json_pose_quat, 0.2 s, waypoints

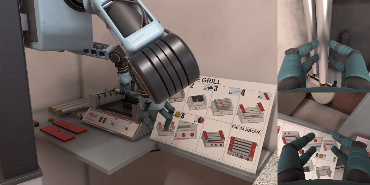R 323 -158 142, 44 14 -89, -53 84 -13, 36, tips 19 -26 131, 19 26 131, -19 26 131, -19 -26 131. L 476 234 142, 41 10 -91, -88 -23 -42, 19, tips 19 17 130, 19 -18 130, -19 -18 130, -19 17 130. Base. Camera -187 -763 445, 56 79 -24, 82 -58 -1
{"right": {"position": [0.323, -0.158, 0.142], "rotation": [0.237, -0.284, 0.929, 0.002], "gripper": 0.036, "thumb": [0.019, -0.026, 0.131], "index": [0.019, 0.026, 0.131], "middle": [-0.019, 0.026, 0.131], "ring": [-0.019, -0.026, 0.131]}, "left": {"position": [0.476, 0.234, 0.142], "rotation": [0.171, -0.772, 0.598, -0.133], "gripper": 0.019, "thumb": [0.019, 0.017, 0.130], "index": [0.019, -0.018, 0.130], "middle": [-0.019, -0.018, 0.130], "ring": [-0.019, 0.017, 0.130]}, "base": [0.000, 0.000, 0.000]}

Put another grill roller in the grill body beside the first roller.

{"right": {"rotation": [0.238, -0.284, 0.929, 0.002]}, "left": {"position": [0.476, 0.234, 0.128], "rotation": [0.171, -0.771, 0.598, -0.134], "gripper": 0.004, "thumb": [0.019, -0.005, 0.120], "index": [0.019, 0.018, 0.109], "middle": [-0.019, 0.018, 0.109], "ring": [-0.019, -0.017, 0.109]}}
